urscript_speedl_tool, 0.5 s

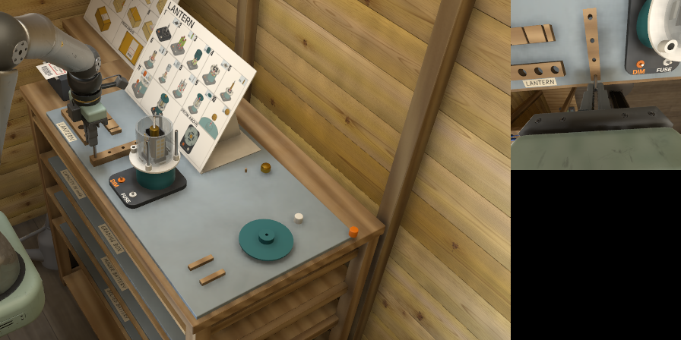R -321 1008 1219, 0 100 0, 58 0 -81, 6. Camera 1100, 5 66 75, 100 -8 0

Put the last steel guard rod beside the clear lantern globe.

speedl(in_tool([0.000, 0.000, -0.012, 0.00, 0.00, 0.00]), a=5)
rq_move(254)
